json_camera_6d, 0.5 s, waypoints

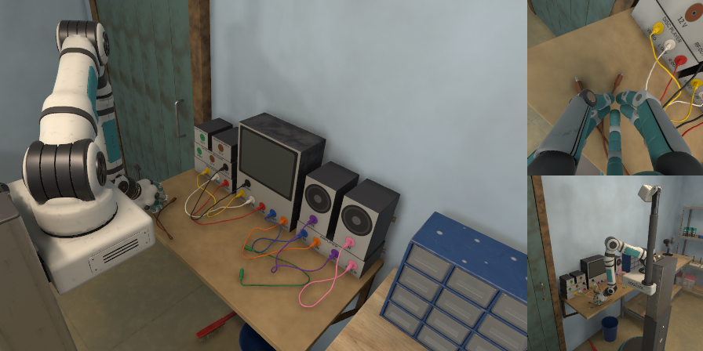R -385 89 1266, 28 25 93, 74 56 -37, 15, tips 0 -15 147, 15 -5 147, 10 13 147, -10 13 147, -15 -5 147. Base. Camera 853, 7 -83 -55
{"arm": {"position": [-0.385, 0.089, 1.266], "rotation": [0.614, -0.789, 0.028, 0.740, 0.563, -0.369], "gripper": 0.015, "thumb": [0.000, -0.015, 0.147], "index": [0.015, -0.005, 0.147], "middle": [0.010, 0.013, 0.147], "ring": [-0.010, 0.013, 0.147], "little": [-0.015, -0.005, 0.147]}, "base": [0.000, 0.000, 0.000]}

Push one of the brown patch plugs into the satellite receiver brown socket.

{"arm": {"position": [-0.373, 0.078, 1.291], "rotation": [0.608, -0.794, 0.028, 0.749, 0.561, -0.353], "gripper": 0.016, "thumb": [0.000, -0.016, 0.146], "index": [0.015, -0.005, 0.147], "middle": [0.010, 0.013, 0.147], "ring": [-0.010, 0.012, 0.147], "little": [-0.015, -0.005, 0.147]}, "base": [0.000, 0.000, 0.000]}
